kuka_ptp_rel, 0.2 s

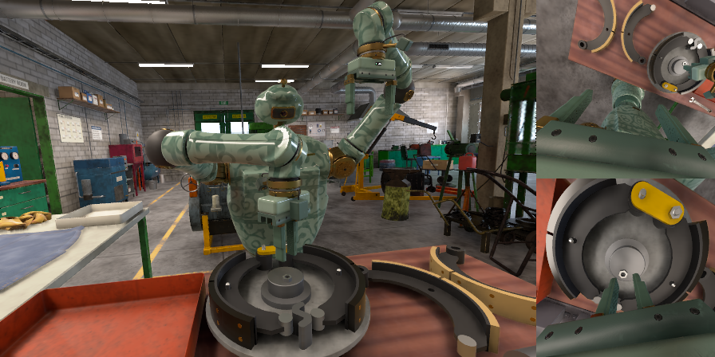R joints 121 20 -100 88 -108 105 -5, 546 -70 139, 0 0 -100, -62 78 0, 26. L joints 169 34 -111 88 -94 143 -173, 407 193 437, -1 -1 -100, 17 -98 1, 110. Torso joints 202. Base. Camera 1017 -167 358, -98 14 -14, 14 99 -4

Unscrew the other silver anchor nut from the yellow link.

R: PTP_REL {A1 -0.33, A2 1.38, A3 2.68, A4 6.09, A5 -1.53, A6 1.61, A7 23.10}
R: GRIP(28.6)
L: PTP_REL {A1 0.34, A2 0.01, A3 -0.25, A4 -0.10, A5 -0.01, A6 0.19, A7 -0.35}
SET_torso({t1 -0.9})
